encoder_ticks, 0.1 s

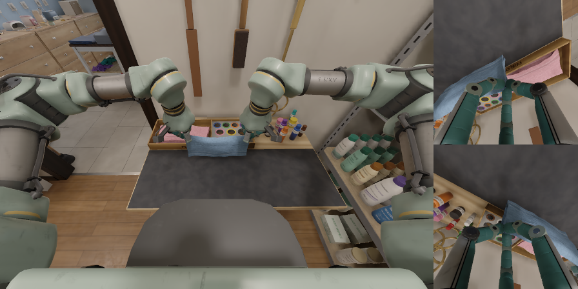R joints 101 33 -92 118 -128 107 140, 478 -118 161, 24 0 -97, -1 100 0, 3, tips 0 -10 144, 8 -1 141, -7 6 143. L joints 96 33 -86 117 -134 114 137, 477 115 160, 24 0 -97, -1 100 0, 1, tips 0 9 144, 8 -5 145, -7 -1 144. Torso joints 267. Base. Head 0 49. Camera 104 0 540, 66 0 -75, 0 -100 0
3194,2425,1001,3385,587,3260,3645,3,0,-10,144,8,-1,141,-7,6,143,3140,2419,1070,3384,524,3342,3610,1,0,9,144,8,-5,145,-7,-1,144,267,0,0,2048,2048,2601

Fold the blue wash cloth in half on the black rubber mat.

3189,2382,1000,3360,569,3259,3664,20,0,12,129,-17,-10,122,19,-12,120,3138,2460,1066,3393,514,3325,3586,27,0,-15,129,-22,13,118,22,13,119,267,0,0,2048,2047,2601
